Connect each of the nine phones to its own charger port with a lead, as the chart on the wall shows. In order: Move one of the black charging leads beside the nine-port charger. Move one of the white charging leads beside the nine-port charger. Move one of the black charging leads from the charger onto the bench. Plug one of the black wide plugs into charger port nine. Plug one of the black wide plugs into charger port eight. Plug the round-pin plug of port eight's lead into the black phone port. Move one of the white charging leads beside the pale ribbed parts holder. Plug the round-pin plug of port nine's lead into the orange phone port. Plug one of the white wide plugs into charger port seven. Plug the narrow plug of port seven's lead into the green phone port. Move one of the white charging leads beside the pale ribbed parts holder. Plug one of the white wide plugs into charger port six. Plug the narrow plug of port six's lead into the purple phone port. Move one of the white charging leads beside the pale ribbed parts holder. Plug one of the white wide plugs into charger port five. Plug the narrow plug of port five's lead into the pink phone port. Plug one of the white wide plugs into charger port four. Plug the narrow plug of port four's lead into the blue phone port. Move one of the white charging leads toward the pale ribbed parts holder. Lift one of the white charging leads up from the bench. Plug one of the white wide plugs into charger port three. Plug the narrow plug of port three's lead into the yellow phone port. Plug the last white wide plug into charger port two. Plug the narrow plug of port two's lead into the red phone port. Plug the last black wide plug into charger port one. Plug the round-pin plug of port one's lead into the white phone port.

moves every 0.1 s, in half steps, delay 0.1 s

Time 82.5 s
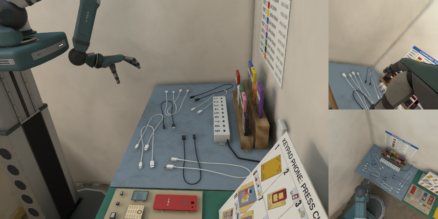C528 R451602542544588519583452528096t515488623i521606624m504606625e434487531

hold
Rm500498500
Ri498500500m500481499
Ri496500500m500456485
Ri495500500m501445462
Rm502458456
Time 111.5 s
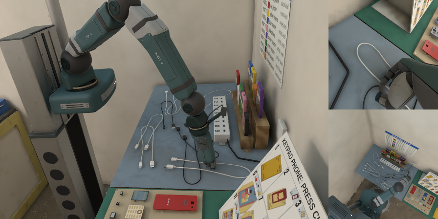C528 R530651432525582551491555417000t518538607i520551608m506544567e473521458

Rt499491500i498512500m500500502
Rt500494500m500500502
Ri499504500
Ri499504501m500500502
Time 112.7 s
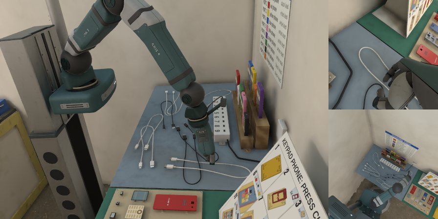C528 R530642433524582551493554416010t518529606i517566608m506544574e469515461

R507472615490448494500
R509480631488440493500
R512482635488436493500
R520488636488436493500
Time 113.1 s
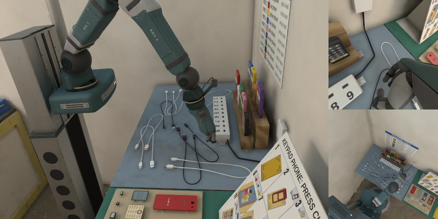C528 R531636454511585551524547415010t518529606i517565608m506544574e467507472

R526492636486434492500
R534498637487434490500
R540500640487434490500
R542504639487436490500
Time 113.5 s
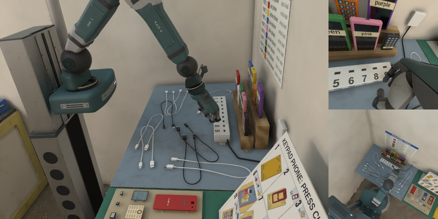C528 R534634477495589544559538429010t518529606i517565608m506544574e469504485

R542504639486436488500
R542506639486438486500
R542506639486440486500
R545506637486442486500
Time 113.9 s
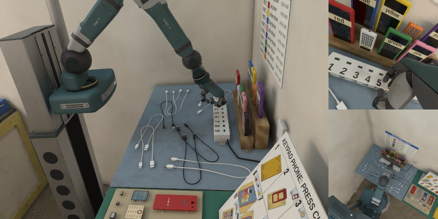C528 R543635506484595528590525464010t518529606i517565608m506544574e473507498

R548508636486442486500
R548512635487444484500
R552514632487448484500
R557518629488450482500
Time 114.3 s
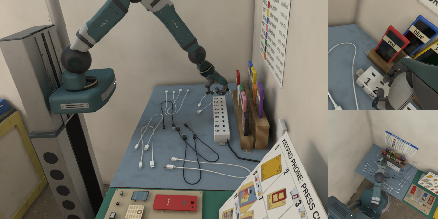C528 R552637532485598511599515502010t518529606i517565608m506544574e477513510

R562524627488452482500
R565528622488456482500
R566528614488460482500
R557524597492466484500
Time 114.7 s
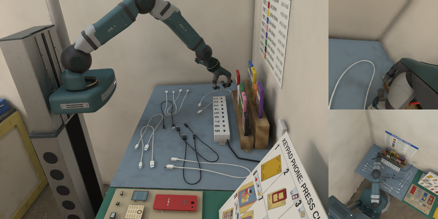C528 R565641557495600498594505534010t518529606i517565608m506544574e482526522

R544520577493474486500
R525512545
R510504517500496496500
hold
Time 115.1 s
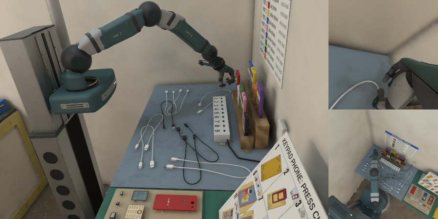C528 R575645572504600492586501551010t518529606i517565608m506544574e486539529

hold
R506518507500500500500t500503500i501497500
R512534513500498500500t500502499i501498499m500500499
R512538513t500502500i500497500m500500501
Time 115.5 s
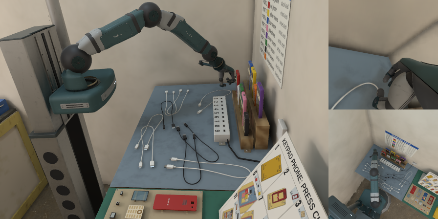C528 R575646573505600493586500551009t518530606i518565608m506544574e486540530

R508528508t500501499i500498499m500500499
R504522502t500501500i500499500m500500501
R500522500i500498499m500500499
R500522500t500499501i500500501m500500501
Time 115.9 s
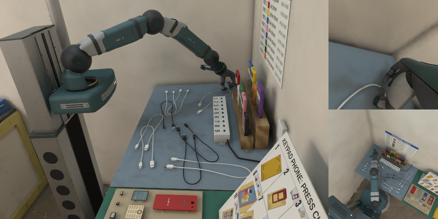C528 R577653575505600493585500552006t518532606i518562607m506543574e488547531

R500520500t500500501
R498516499
hold
Ri499502502
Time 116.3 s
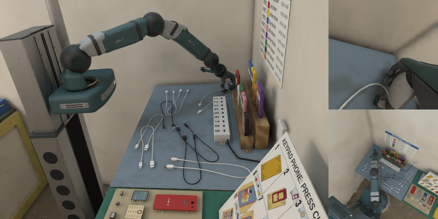C528 R577655575506600493585499552005t518532606i518561607m506543574e488549531

hold
Rt500504501i500497502
Rt500505501
Ri500496501
Ri500496501
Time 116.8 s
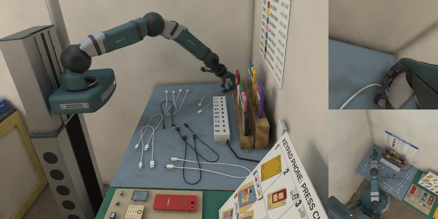C528 R578654575506600493585498552000t518536606i518559607m506543574e488549531

Ri500496501
Rt500501500i500496501
Rt500496500i500496501
Ri500496501
Ri500496501
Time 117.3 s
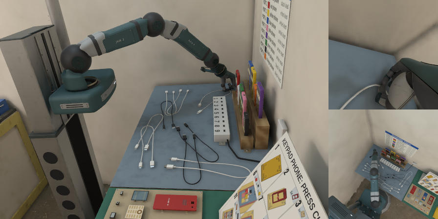C528 R578654576506600493585498552000t517536606i519555607m506543574e488549531

Rt501500500i500501500
Rt500504499i500499500m500500498
Rt501506498i501497499m500500497
hold
Rm500500497
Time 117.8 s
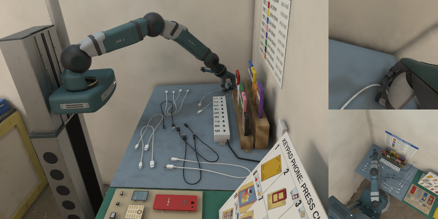C528 R577655575506600493585498552000t518537605i519553606m506543573e488549531

Rt500503499i500497500m500500497
Rm500500497
Rm500500497
Rm500500497
Rm500500497
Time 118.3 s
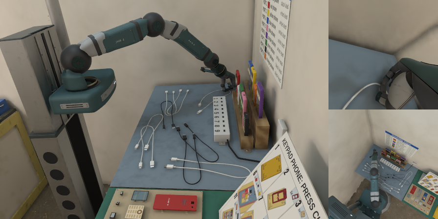C528 R577655576506600493585499552000t518539605i519552605m507544568e488549531

R496508494m500500497
R496500494t500503499m500500497
R498492495m500501498
R499486497t501504498i501496499m500501498
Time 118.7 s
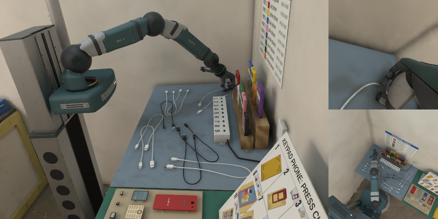C528 R577654575505600493585499552000t518539605i519551606m507544564e488549531

R496478498
R493474497t500505498m500501499
R482460497
R470448494500498500500i500496498
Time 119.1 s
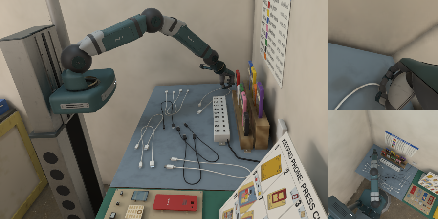C528 R576650575505600493585500552000t518538606i520551607m507545563e487545531

R462438493t500506497
R462438493
R461438495499498502500
R463438496
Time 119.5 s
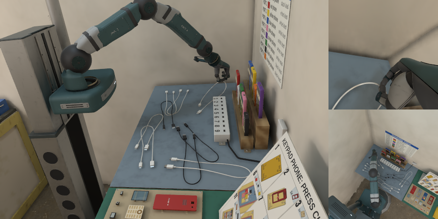C528 R568638573506600493585499553000t518539606i519551607m507545562e482531529

R463436496499498502500
R464436494
R464436494500498500500
R464434494
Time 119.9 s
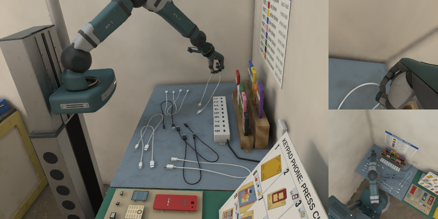C528 R561625572505600493584499554000t518539606i519551607m507545562e475518527

R463428496499498502500
R463422496499498502500
R463418496499498502500
R464416494499498502500
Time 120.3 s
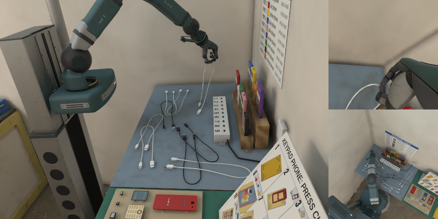C528 R554611571506600493583499555000t518539606i519551607m507545562e466507524

R466414494499498502500
R466414494500498500500
R466414494500498500500
R466414494499498502500
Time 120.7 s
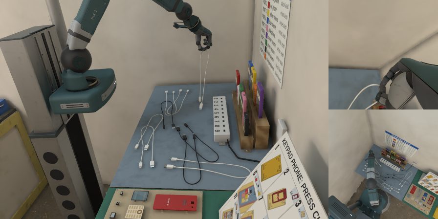C528 R546592570506600493582499557000t518539606i519551607m507545562e455497519

R467414495499498502500
R467416495
R469424496500498500500i501495498
R474436496
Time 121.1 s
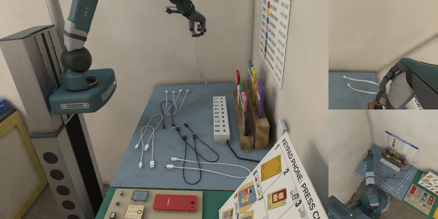C528 R539574569506600494582499558000t518539606i519551607m507545562e444490514

R486462498499498502500
R496486500
hold
hold
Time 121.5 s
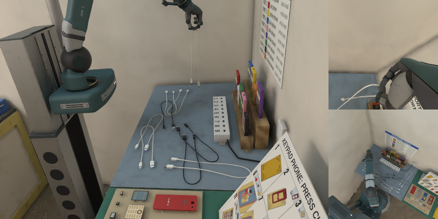C528 R536568568505600493581500559000t518539606i520551607m507545562e439488511

R500498500
hold
hold
hold
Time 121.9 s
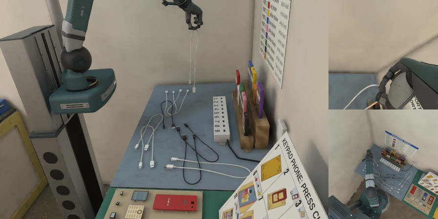C528 R536568569505600493581500559000t518539606i520551607m507545562e439488511

hold
hold
hold
hold
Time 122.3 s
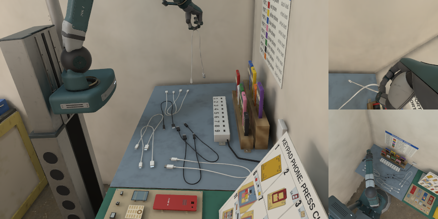C528 R536568569505600493581500559000t518539606i520551607m507545562e439488511

hold
hold
hold
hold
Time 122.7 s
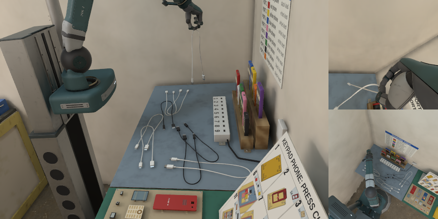C528 R536568569505600493581500559000t518539606i520551607m507545562e439488511

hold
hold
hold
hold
